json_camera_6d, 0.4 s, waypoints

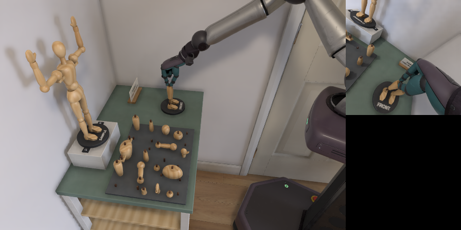R -17 -141 1033, -6 74 67, -98 -18 11, 0, tips 15 37 125, 16 53 126, 6 44 67, -10 41 59, -21 40 54. Camera 745, -1 -74 -67
{"arm": {"position": [-0.017, -0.141, 1.033], "rotation": [-0.201, 0.648, -0.735, -0.978, -0.178, 0.110], "gripper": 0.000, "thumb": [0.015, 0.037, 0.125], "index": [0.016, 0.053, 0.126], "middle": [0.006, 0.044, 0.067], "ring": [-0.010, 0.041, 0.059], "little": [-0.021, 0.040, 0.054]}}

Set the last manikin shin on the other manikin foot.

{"arm": {"position": [-0.017, -0.138, 1.038], "rotation": [-0.200, 0.647, -0.735, -0.977, -0.183, 0.106], "gripper": 0.000, "thumb": [0.016, 0.045, 0.122], "index": [0.017, 0.046, 0.124], "middle": [0.006, 0.044, 0.066], "ring": [-0.011, 0.041, 0.059], "little": [-0.021, 0.040, 0.053]}}
